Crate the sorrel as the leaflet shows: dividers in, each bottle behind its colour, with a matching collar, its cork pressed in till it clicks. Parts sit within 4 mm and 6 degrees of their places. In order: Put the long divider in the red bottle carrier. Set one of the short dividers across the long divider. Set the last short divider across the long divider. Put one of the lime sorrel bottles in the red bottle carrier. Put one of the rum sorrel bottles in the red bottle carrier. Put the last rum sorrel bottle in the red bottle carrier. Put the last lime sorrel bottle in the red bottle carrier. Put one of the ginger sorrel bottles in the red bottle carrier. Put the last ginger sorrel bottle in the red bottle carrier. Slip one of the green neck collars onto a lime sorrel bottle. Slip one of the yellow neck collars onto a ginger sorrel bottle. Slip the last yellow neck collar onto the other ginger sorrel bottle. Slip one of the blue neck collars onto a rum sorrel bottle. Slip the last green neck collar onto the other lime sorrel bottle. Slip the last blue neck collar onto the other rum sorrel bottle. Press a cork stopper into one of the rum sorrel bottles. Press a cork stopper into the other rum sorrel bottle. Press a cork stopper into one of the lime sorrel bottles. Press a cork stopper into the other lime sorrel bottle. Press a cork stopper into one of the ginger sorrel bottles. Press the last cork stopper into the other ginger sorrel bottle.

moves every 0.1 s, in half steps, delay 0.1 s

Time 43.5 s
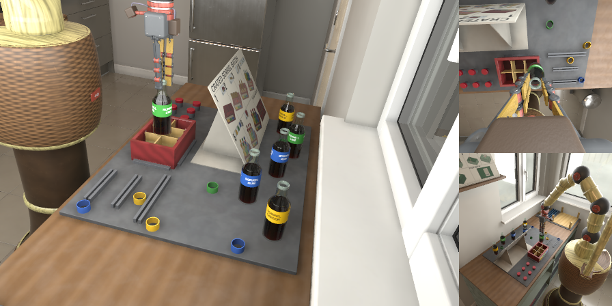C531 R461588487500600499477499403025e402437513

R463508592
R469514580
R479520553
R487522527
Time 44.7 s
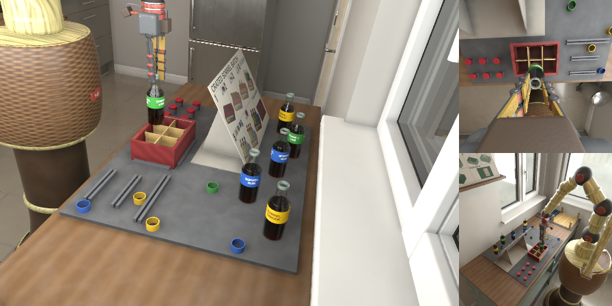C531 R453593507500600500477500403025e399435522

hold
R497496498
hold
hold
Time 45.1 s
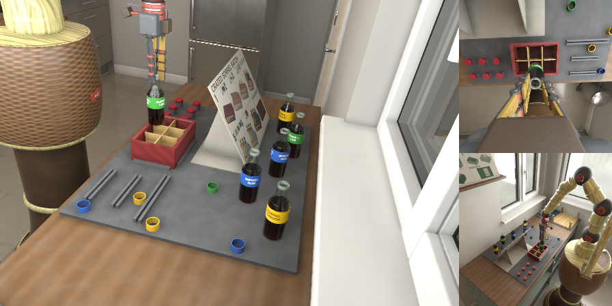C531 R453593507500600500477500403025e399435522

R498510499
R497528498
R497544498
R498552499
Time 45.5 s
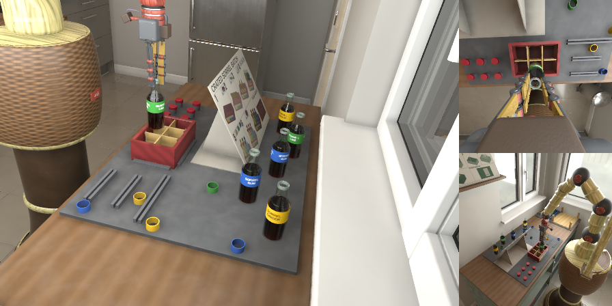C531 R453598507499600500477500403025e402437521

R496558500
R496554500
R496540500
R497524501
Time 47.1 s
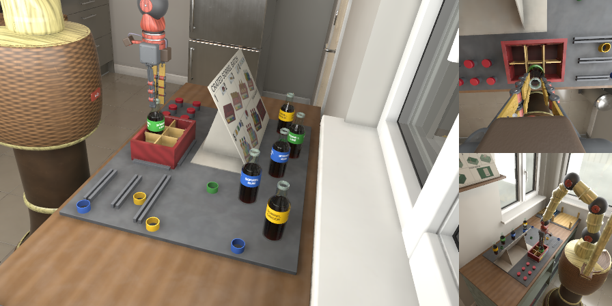C531 R453613507500600500477500403025e414447518

hold
hold
hold
hold
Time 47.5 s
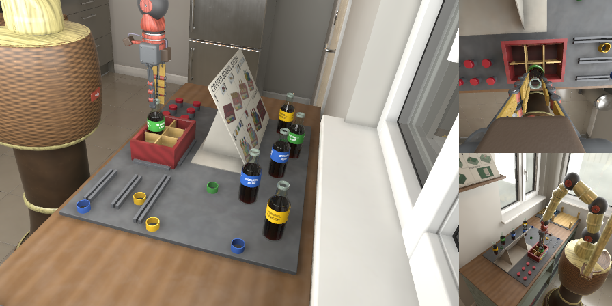C531 R453613507500600500477500403032e414447518

hold
hold
hold
R497492501500500500504
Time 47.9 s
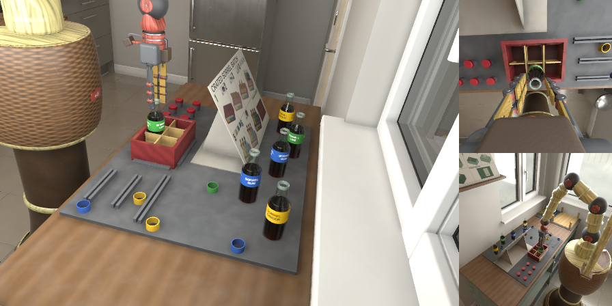C531 R453613507499600500477500403044e414447518

R497476501
R499462497
R506456487
R517460473
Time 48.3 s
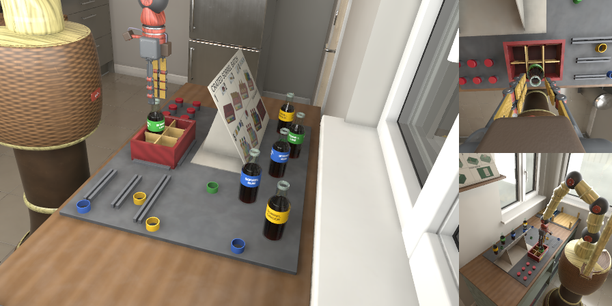C531 R453608506500600500477500403046e411444519

R538468448
R556478427
R563486415
R563490412
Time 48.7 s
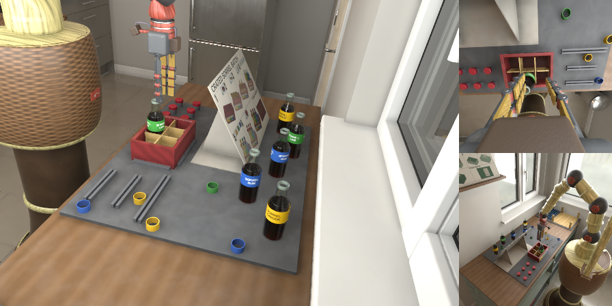C531 R462602494499600501477500403048e410443514

R563492412
R563494415
R564496422
R569496428
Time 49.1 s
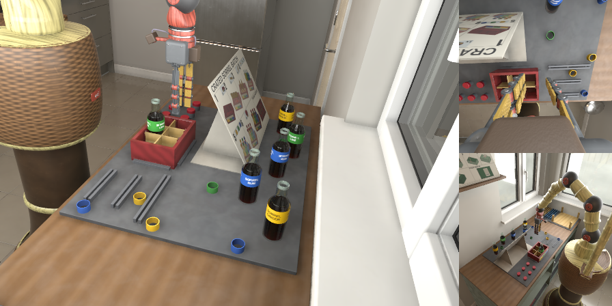C531 R477601476499600501477501403048e418449505

R581500440
R591504449
R597506455
R597504455
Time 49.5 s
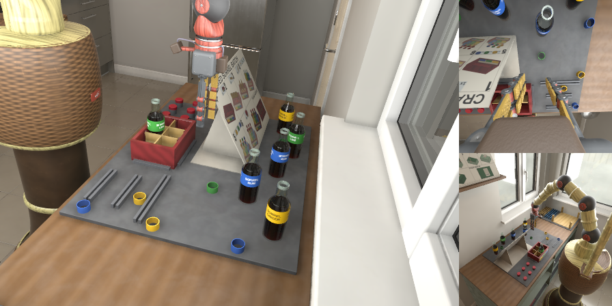C531 R495603462499600501477501403048e427458498

R595504454
R591506453
R587508456
R577510461
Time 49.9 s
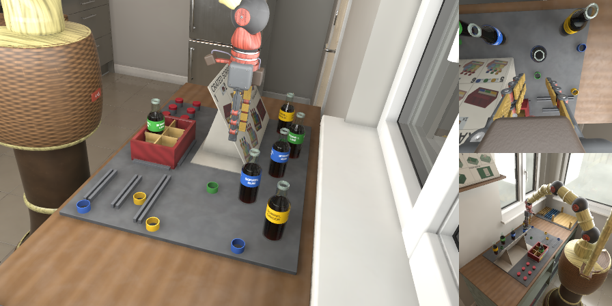C531 R516605452498600501477500403048e439471492

R554514475
R526516488
R507508500
hold
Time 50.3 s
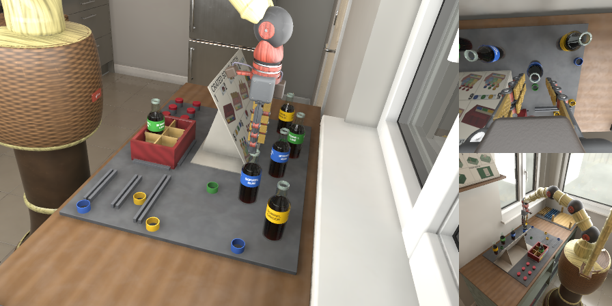C531 R526609447498600501477500403048e446483488

hold
hold
hold
hold
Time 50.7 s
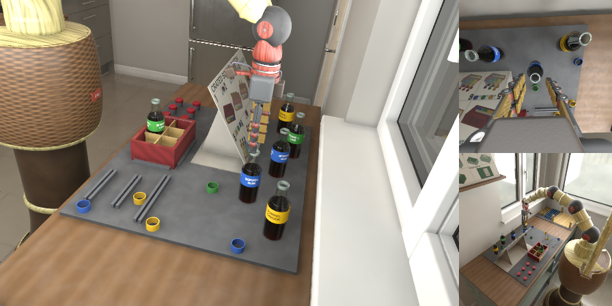C531 R526608447499600500477500403048e446483488

hold
hold
R501504503
R503516502
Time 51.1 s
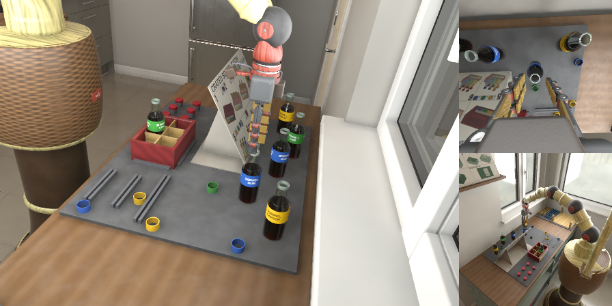C531 R526609447499600500477500403048e446483488

R502528501
R500528500500500500460
R499520502500500500460
R498512503498500499460
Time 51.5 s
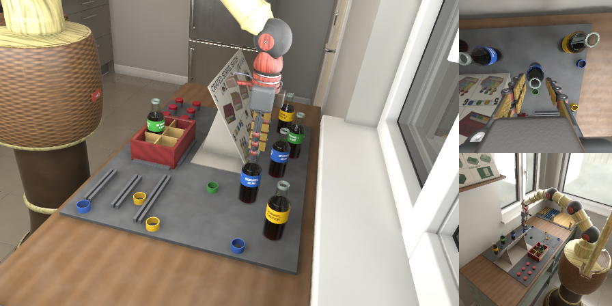C531 R527615446499600500477500403048e448487487

hold
R495498504
R496496502501500498460
R497496501500500500463
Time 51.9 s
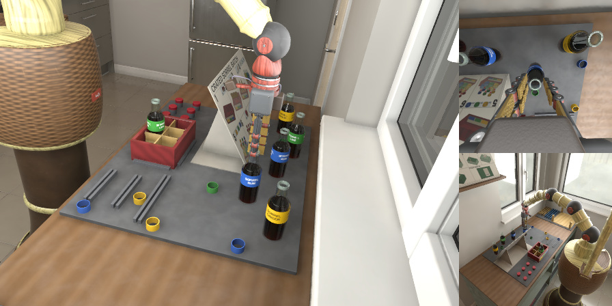C531 R527616447499600500477500403033e448488487

R499496502500500500500
hold
hold
hold
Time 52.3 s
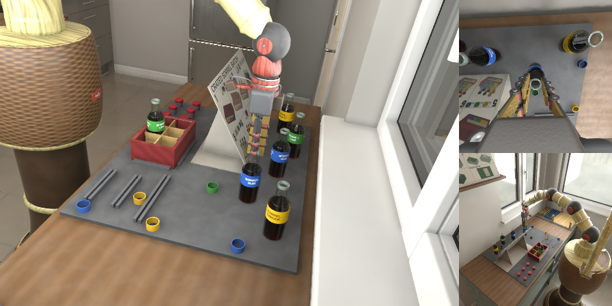C531 R527616447499600500477500403025e448488487

hold
hold
R496494502
hold
